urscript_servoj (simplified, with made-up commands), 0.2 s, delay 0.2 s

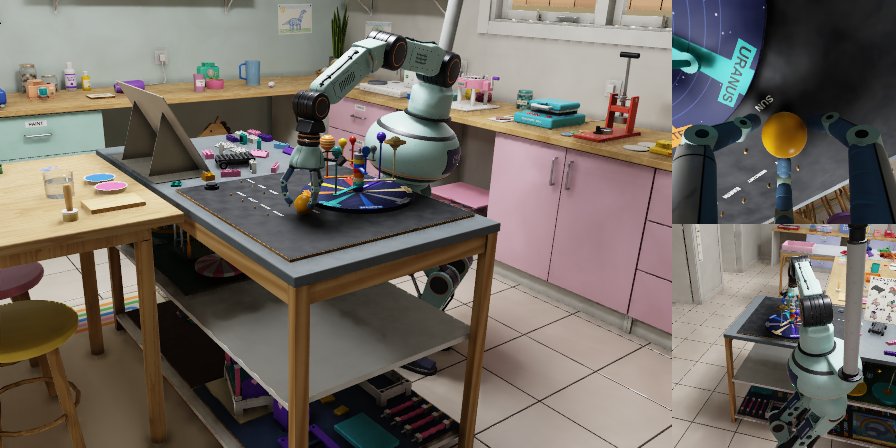R joints 99 74 44 10 58 -6, -152 -707 807, -1 -9 -100, -13 -99 9, 60, tips 0 -38 146, 33 19 146, -33 19 146. Torso joints 260. Base. Camera 638 -2156 1331, -41 85 -34, 90 44 2
servoj([1.7302, 1.2909, 0.7746, 0.1752, 1.0126, -0.1109])
rq_move(147)
set_thumb([0.000, -0.038, 0.146])
set_index([0.033, 0.019, 0.146])
set_middle([-0.033, 0.019, 0.146])
set_torso([0.260])
set_base([0.000, 0.000, 0.0000])

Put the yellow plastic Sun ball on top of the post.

servoj([1.7288, 1.2983, 0.7719, 0.1760, 1.0055, -0.1108])
rq_move(140)
set_thumb([0.000, -0.040, 0.147])
set_index([0.034, 0.020, 0.147])
set_middle([-0.035, 0.020, 0.147])
